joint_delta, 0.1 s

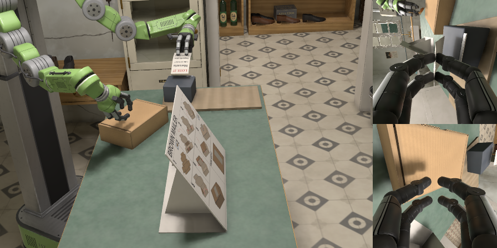R joints 16 19 34 52 101 -145 -34, 580 -167 136, 0 67 -74, 0 74 67, 9, tips 18 -13 147, 18 12 146, -18 12 147, -18 -12 147. L joints 43 27 9 62 135 -150 -28, 540 319 166, 33 -89 -31, -11 29 -95, 0, tips 18 6 146, 18 -5 146, -18 -6 146, -18 5 147. Torso joints 785. Base. Camera 1616 -1396 949, -47 74 -49, 86 50 -6

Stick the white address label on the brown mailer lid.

R500500500500500500500499t500500500i500500500m500501500r500500500 L500501499498501499499500t500490495i500516492m500515493r500485492 B500500500
